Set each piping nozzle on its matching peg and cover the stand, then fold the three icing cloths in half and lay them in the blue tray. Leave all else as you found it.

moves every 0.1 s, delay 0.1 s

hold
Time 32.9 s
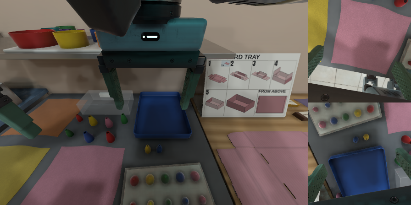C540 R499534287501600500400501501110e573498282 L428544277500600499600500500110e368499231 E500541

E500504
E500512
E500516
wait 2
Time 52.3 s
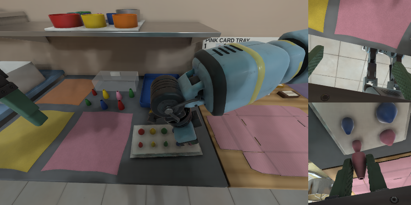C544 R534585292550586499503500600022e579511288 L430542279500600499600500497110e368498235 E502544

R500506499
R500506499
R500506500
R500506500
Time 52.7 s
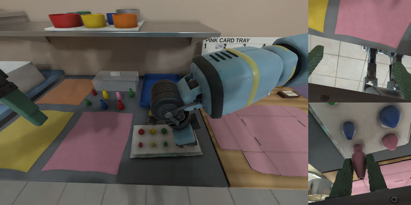C544 R534587292550586499503500600022e578513289 L430542279500600499600500497110e368498235 E502544

R500506500
R500505500
R499505500
R499506500500500501500
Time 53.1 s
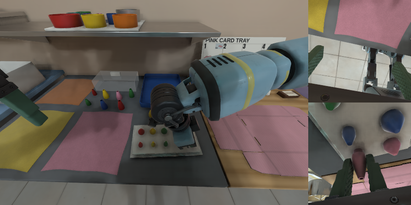C544 R534590292551586499503500600022e578514290 L430542279500600499600500497110e368498235 E502544

R500499500500500500500
R499496500500500500500
R499498500
hold
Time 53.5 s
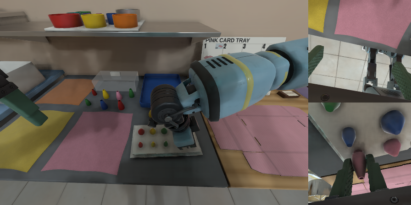C544 R534590292551586499502500600022e578514290 L430542279500600499600500497110e368498235 E502544

hold
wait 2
R500501501500500501500
R500502501
R500503500
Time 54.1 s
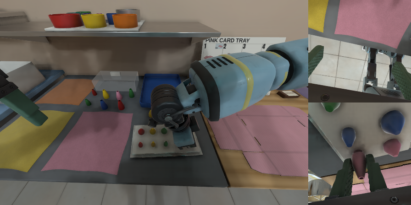C544 R534590292550587499503500600022e578515290 L430542279500600499600500497110e368498235 E502544

R500503500
R500503500
R500503500
hold
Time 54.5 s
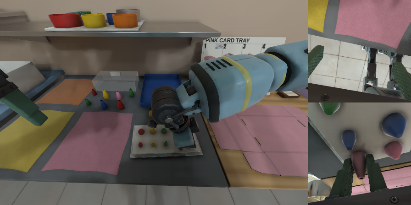C544 R535591292550587499502500600022e578515290 L430542279500600499600500497110e368498235 E502544

hold
R500500500500500500516
hold
hold
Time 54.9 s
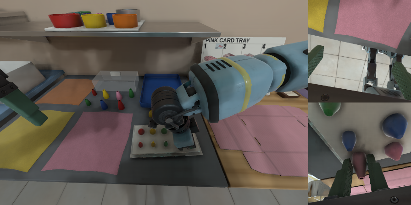C544 R535592292550587499502500600038e578515290 L430542279500600499600500497110e368498235 E502544

hold
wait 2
R500493500
R499486500
R498480500
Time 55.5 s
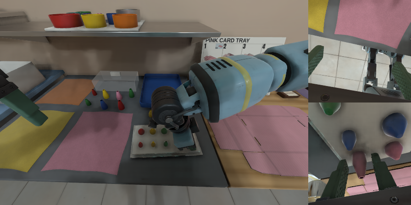C544 R535589292550587499502500600038e579514289 L430542279500600499600500497110e368498235 E502544

R496478500
R494483503500500504500
R491490507500500507500
R488494515500500510500
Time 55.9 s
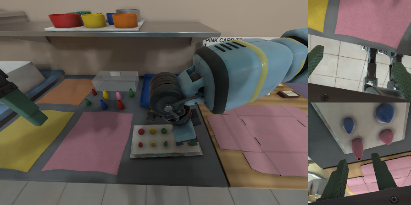C544 R532581293546589499502500600038e581511288 L430542279500600499600500497110e368498235 E502544

R484496523500500512500
R482497528501500512500e502504501
R481498530501500512500
R480499530501500512500
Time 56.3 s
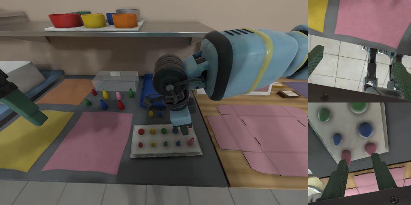C544 R525580303531595499503500600038e582513288 L430542279500600499600500497110e368498235 E502544

R481501528500500511500
R483503525500500509500
R483505523501500508500
R482506522501499508500
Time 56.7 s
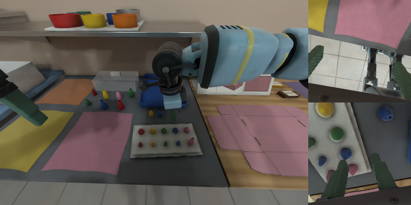C544 R517580315515599499503500600038e580518290 L430542279500600499600500497110e368498235 E502544

R483508522501500508500
R485509521501500507500
R487509517500500506500
R489507512500500505500
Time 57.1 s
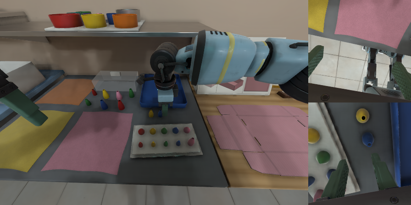C544 R510584325504600500502500600038e576523293 L430542279500600499600500497110e368498235 E502544

R493504509501500504500
R496502505
hold
hold
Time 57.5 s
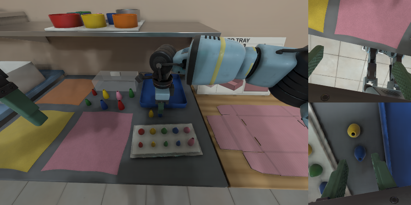C544 R507586328500600500502500600038e576525293 L430542279500600499600500497110e368498235 E502544

hold
R501503500
R501506500
R500509500
R500511500
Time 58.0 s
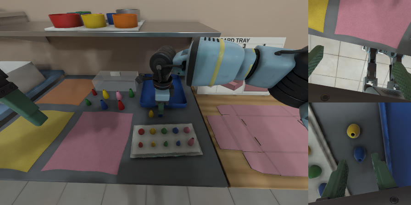C544 R507588328500600501502499600038e576526293 L430542279500600499600500497110e368498235 E502544

R500514500
R501514501
R501513501e499504501
R500511501e498502501
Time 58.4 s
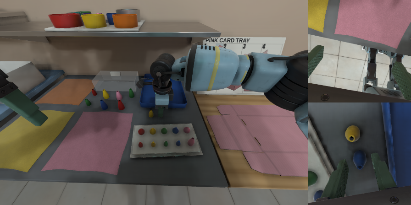C544 R507593328500600501502499600038e576529294 L430542279500600499600500497110e368498235 E502544

R500508500
R500506500
hold
R500501500
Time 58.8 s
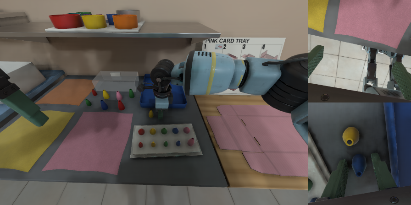C544 R507597328500600500502500600038e576530294 L430543280500600499600500497110e368498235 E502544

hold
hold
R500500500500500500495
hold
R500500500500500500495
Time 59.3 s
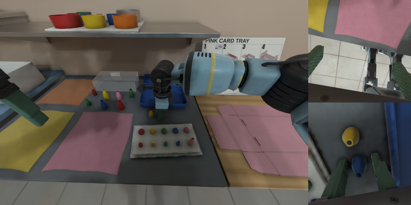C544 R508597328500600501502499600033e576530294 L430543280500600499600500497110e368498235 E502544

hold
R500500500500500500495
hold
R500500500500500500495
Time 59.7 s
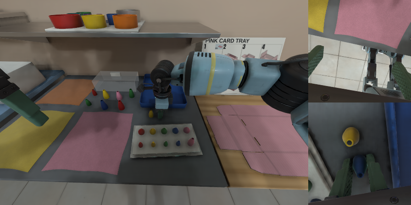C544 R508597328500600501502499600023e576530294 L430543280500600499600500497110e368498235 E502544

hold
hold
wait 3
R500493500
R500486499
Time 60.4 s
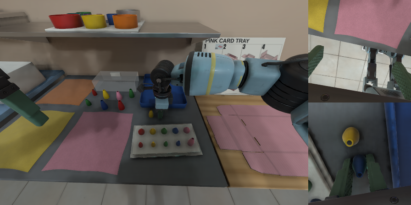C544 R508597328500600500502500600022e576530294 L430543280500600499600500497110e368498235 E502544

R500482498
R500482496
R503483490
R507486482
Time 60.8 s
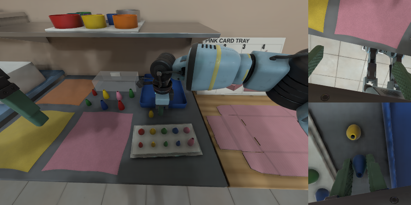C544 R508589327500600501502499600022e577526293 L430543280500600499600500497110e368498235 E502544

R510489476
R512491471499500500500
R512495470
R512497471e517491492
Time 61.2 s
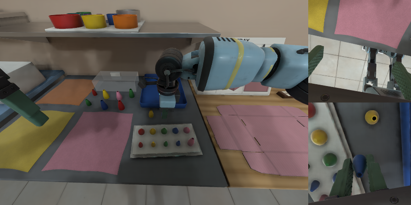C544 R512585316500600501502499600022e586522290 L430543280500600499600500497110e368498235 E502544

R512499473
R511500474
R510500474
R511501474
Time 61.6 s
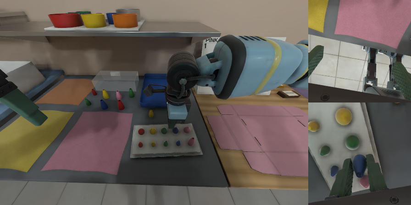C544 R517584303500600500502500600022e593519287 L430542279500600499600500497110e368498235 E502544

R510501476
R509501480
R506501485
R504501490
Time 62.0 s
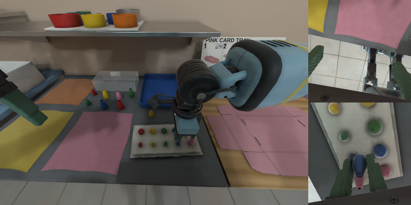C544 R521584294500600500502500600022e597519285 L430542279500600499600500497110e368498235 E502544

R502500494
R501500498
hold
hold
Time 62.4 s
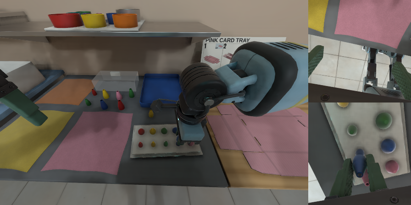C544 R522584291500600500502500600022e598519284 L430542279500600499600500497110e368498235 E502544

R500501500
R500502500
R500504500
R501505500
R501505500
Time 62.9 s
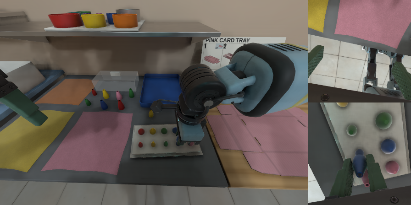C544 R522586291500600500502500600022e598520285 L430542279500600499600500497110e368498235 E502544

R500505500
R500506500
R500506500e499498500
R500505500e500499500
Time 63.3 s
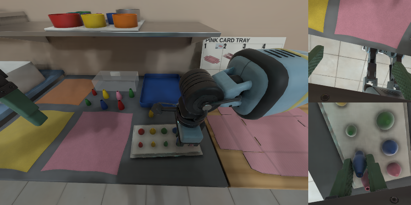C544 R522588291500600500502500600022e598520285 L430542279500600499600500497110e368498235 E502544

R500505500
R500506500
R500506500
R500505500
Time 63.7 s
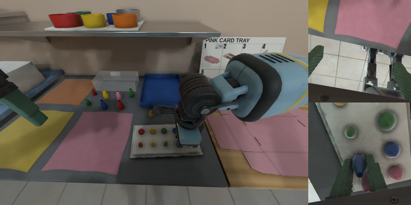C544 R522591291500600500502500600022e598522285 L430542279500600499600500497110e368498235 E502544

R500505500
R500504500
R500503500
hold
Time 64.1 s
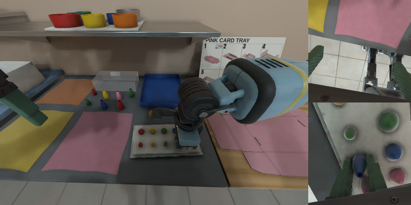C544 R522593292500600500502500600022e598523286 L430542279500600499600500497110e368498235 E502544

hold
hold
R500500500500500500516
hold
hold
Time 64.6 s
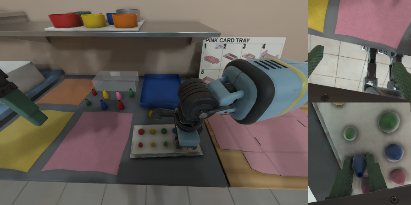C544 R522593291500600500502500600032e598523286 L430542279500600499600500497110e368498235 E502544

hold
hold
hold
R500492500
R500484500
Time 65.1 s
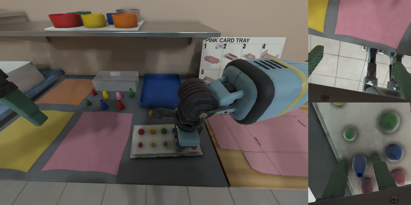C544 R522592291500600500502500600038e598522285 L430542279500600499600500497110e368498235 E502544

R500478500
R500477500
R498484502
R495492506
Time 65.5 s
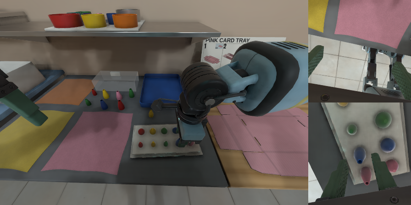C544 R522583292500600500502500600038e598518284 L430542279500600499600500497110e368498235 E502544

R490497513
R484498521e484498507
R480499527e477498509
R478499529
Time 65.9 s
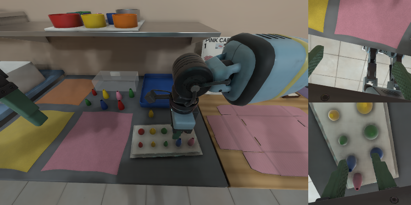C544 R516582300500600500502500600038e591518287 L430542279500600499600500497110e368498235 E502544

R478500530
R479500529
R481501527
R482502525
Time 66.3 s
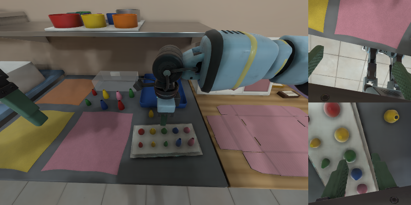C544 R507582313500600500502500600038e580520291 L430542279500600499600500497110e368498235 E502544

R483504524
R484506524
R486507522
R488507518
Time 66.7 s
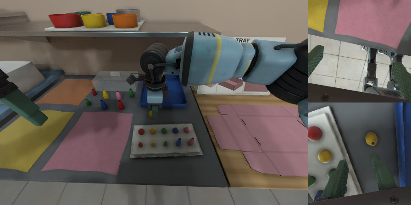C544 R499584323500600500502500600038e570523294 L430542279500600499600500497110e368498235 E502544

R491505514
R494504509
R497502505
hold
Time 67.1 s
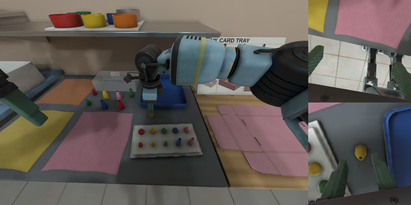C544 R497586328500600500502500600038e566525294 L430542279500600499600500497110e368498235 E502544

R500500500
hold
hold
R500503500
R500506500
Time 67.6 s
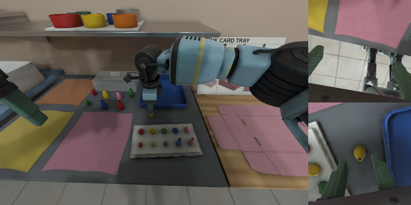C544 R497586328500600500502500600038e566526294 L430542279500600499600500497110e368498235 E502544

R500509500
R500511500
R500513500
R500514500
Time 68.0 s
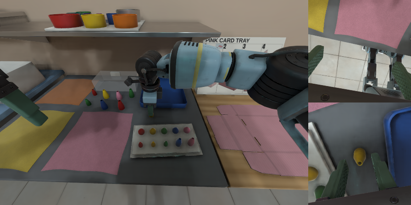C544 R497591328500600500502500600038e566528295 L430542279500600499600500497110e368498235 E502544

R500513500
R500511500
R500509500
R500506500
